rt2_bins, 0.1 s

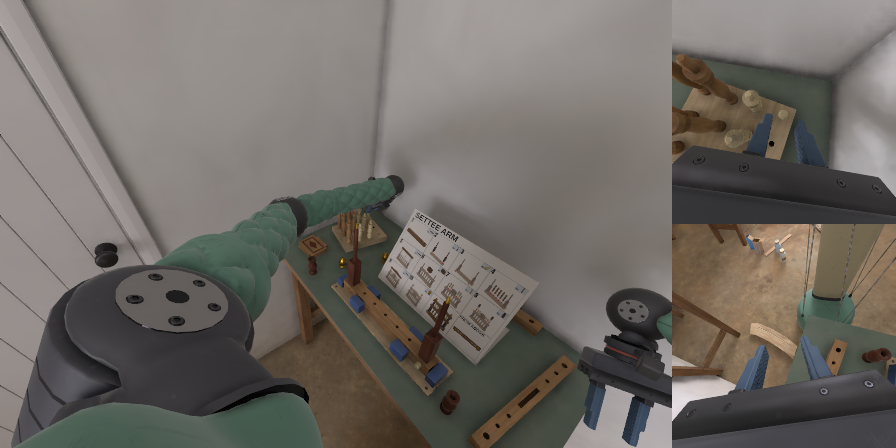R 589 -131 249, -62 -26 -74, -39 92 0, 46. L 936 730 109, 11 53 -84, 98 -20 0, 32. Base. Camera 125 68 834, 52 59 -62, 74 -67 -1

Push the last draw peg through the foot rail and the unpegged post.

0 128 128 128 128 128 128 149 128 129 126 128 128 128 181 128 128 128
